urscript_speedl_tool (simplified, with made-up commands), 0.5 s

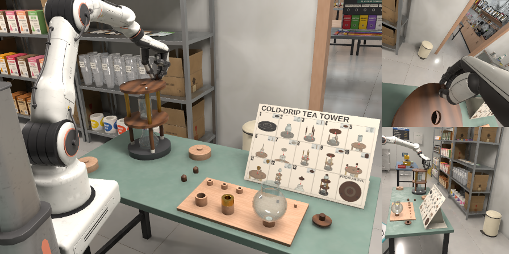R -174 390 1515, 2 100 1, 81 -2 59, 9, tips 22 51 176, 34 83 178, 8 79 177, -14 61 80, -32 59 73. Camera 731, -2 39 92, 100 5 0

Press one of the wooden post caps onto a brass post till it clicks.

speedl(in_tool([-0.001, -0.002, 0.021, -0.01, 0.00, 0.00]), a=5)
rq_move(255)
set_thumb([0.001, 0.002, -0.001])
set_index([0.000, 0.001, 0.002])
set_middle([-0.001, -0.002, -0.002])
set_ring([0.000, 0.000, 0.000])
set_little([0.000, 0.000, 0.000])
